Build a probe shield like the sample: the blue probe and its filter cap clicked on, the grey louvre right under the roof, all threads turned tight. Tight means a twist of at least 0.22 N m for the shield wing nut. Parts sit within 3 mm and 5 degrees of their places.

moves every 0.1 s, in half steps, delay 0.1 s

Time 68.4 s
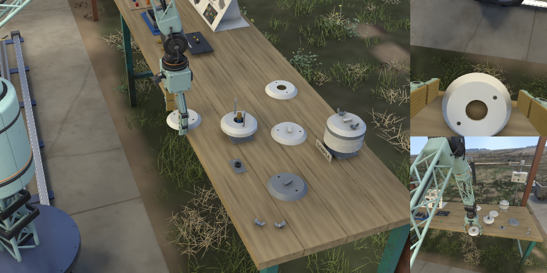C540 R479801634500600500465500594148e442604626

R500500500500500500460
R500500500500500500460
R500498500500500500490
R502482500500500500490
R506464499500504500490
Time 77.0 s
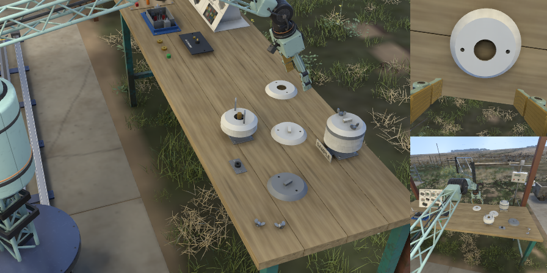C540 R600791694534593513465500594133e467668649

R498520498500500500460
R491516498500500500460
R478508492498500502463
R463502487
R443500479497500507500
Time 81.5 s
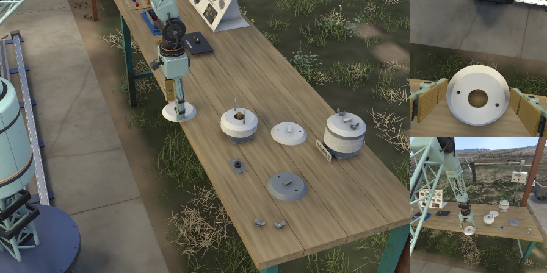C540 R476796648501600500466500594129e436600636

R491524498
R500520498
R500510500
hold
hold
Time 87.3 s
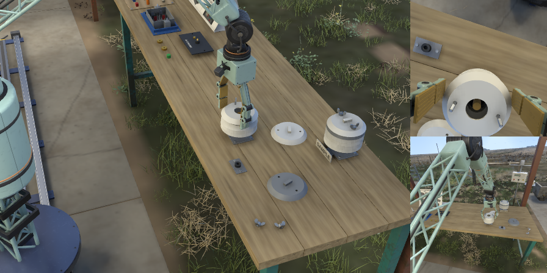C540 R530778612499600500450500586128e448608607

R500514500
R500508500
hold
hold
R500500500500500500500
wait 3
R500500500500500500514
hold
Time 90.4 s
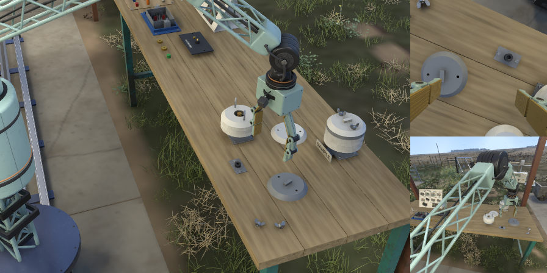C540 R561775566498600501442498581142e460629580

R545552430499494496500
R541546439499494496500
R533538451
R524532467497498494500
R513528481
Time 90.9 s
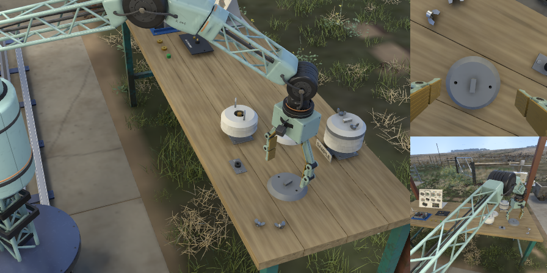C540 R572787550498600501438498578142e468651570

R503522493
R502512500
hold
hold
hold
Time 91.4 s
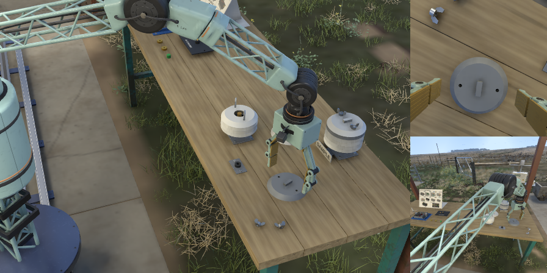C540 R573790548500600500438500578142e469654568

R500508500500500500460
R500516500500500500460
R500518500500500500460
R500512500500500500460
R500506500500500500460
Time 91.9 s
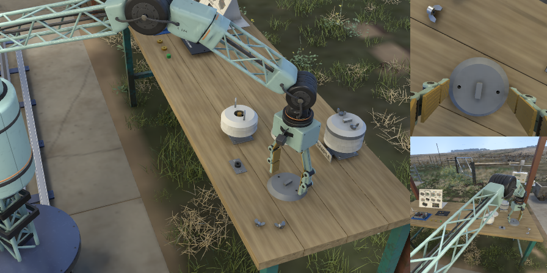C540 R573793548500600500438500578108e469656568

R500504500500500500460
R500500500500500500460
R500500500500500500460
R500500500500500500471
hold
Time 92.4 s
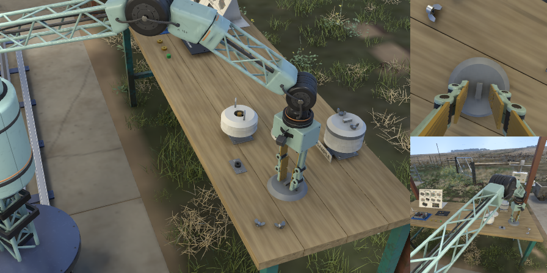C540 R573793548500600500438500578036e469656568

R500500500500500500471
hold
hold
hold
hold
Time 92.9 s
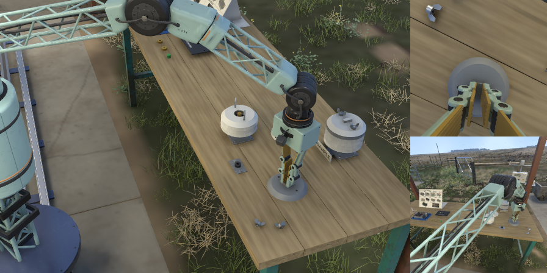C540 R573793548500600500438500578011e469656568

R500490502
R498474502
R491458516500504500500
R481448536500508500500
R470442555500512502500
R464436564498516502500
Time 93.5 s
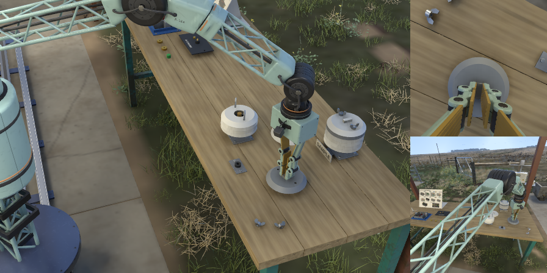C540 R571786552501600500440500580011e467647571

R462434568500518502500
R463432570501516504500
R462432568503516506500
R463434570503518506500
R462436568501518504500
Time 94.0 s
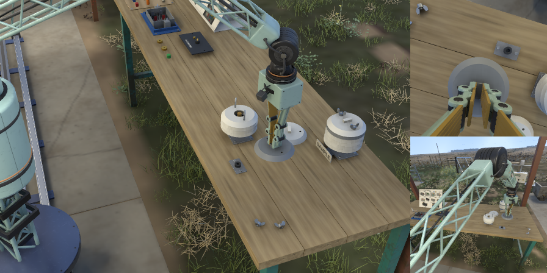C540 R561768570502600499453501588011e458625582

R461438573501516504500
R458452577501512504500
R455472584503506504500
R454490588
R454498588
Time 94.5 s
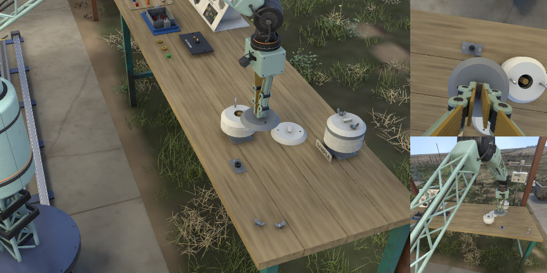C540 R549754591501600499465501594011e448608594

R455500584
R461500573
R469504559
R475508548
R483510530502502502500
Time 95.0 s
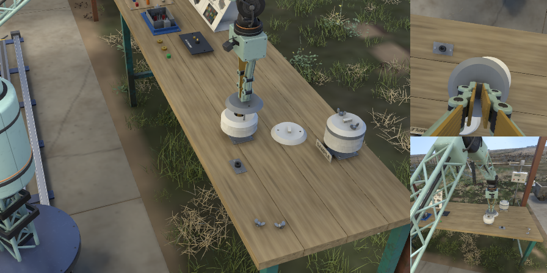C540 R538755612501600499465501594011e442601606

R494514511
R500514500
hold
hold
hold
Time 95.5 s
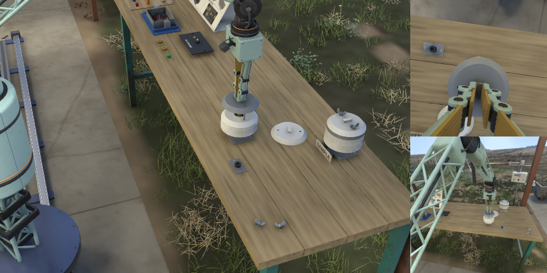C540 R536757615500600500465500594011e443601608

hold
R500502500
R500506500500498500500
R500508500
R500510500
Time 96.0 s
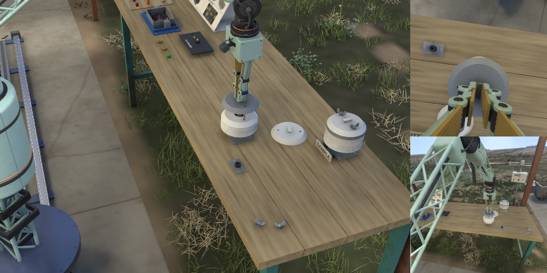C540 R536758615500600500465500593011e443601608

R500510500
R500510500
R498506500
hold
R500502500
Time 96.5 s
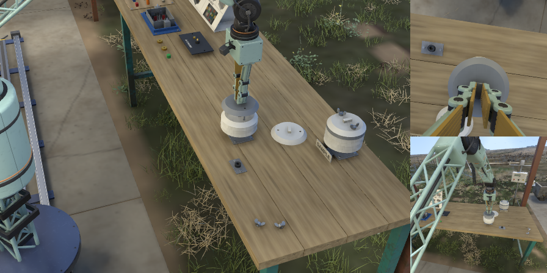C540 R536760615500600500465500594011e444602608

hold
hold
R500512500
R500526500
R500536500
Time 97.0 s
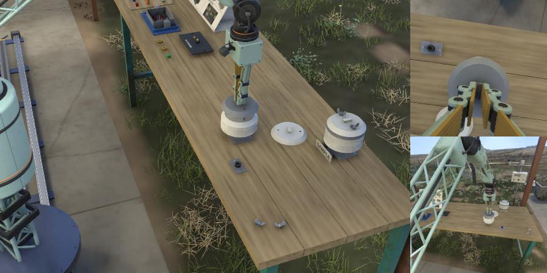C540 R536762615500600500465500594011e444603608

R500534500
R500526500
R500518500
R500508500
hold
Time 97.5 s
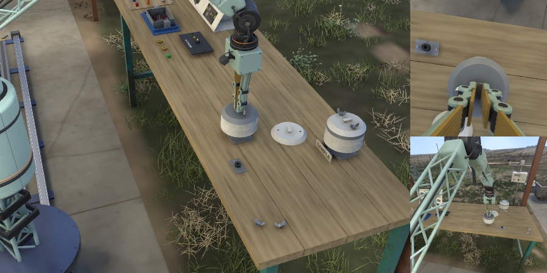C540 R536770615500600500465500594011e447607608

hold
hold
R500500500500500500510
hold
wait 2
R500492500
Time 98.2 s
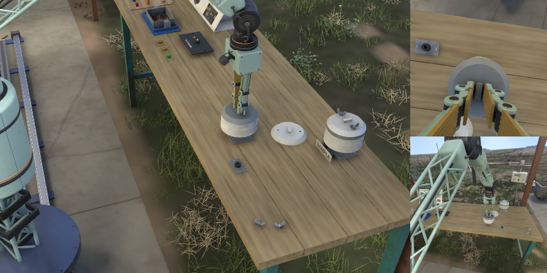C540 R536770615500600500465500594021e447607608

R500476500
R508460500500494500500
R523452502500482500500
R537452501500472500500
R547456501500466500500
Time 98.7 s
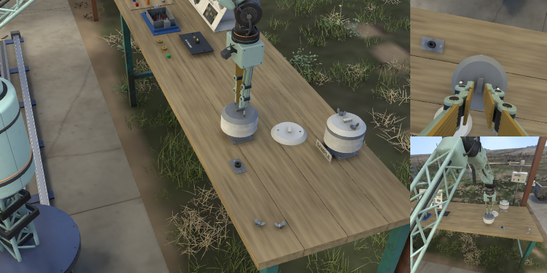C540 R538762616500600500459500591021e445605608

R551478500498464500500
R553510502498464500500
R553536502500464500500
R555548501502464498500
R555552501502464498500
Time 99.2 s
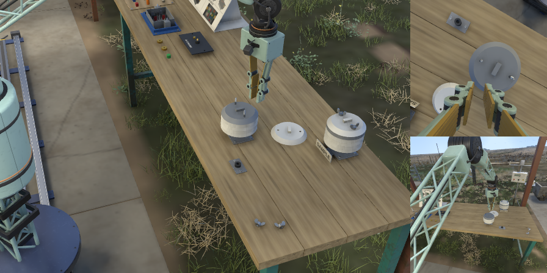C540 R552759616499600500431499573021e452614609

R553552502500464498500
R553552502499464496500
R555552501501464496500
R555552501501464496500
R555554501499464496500
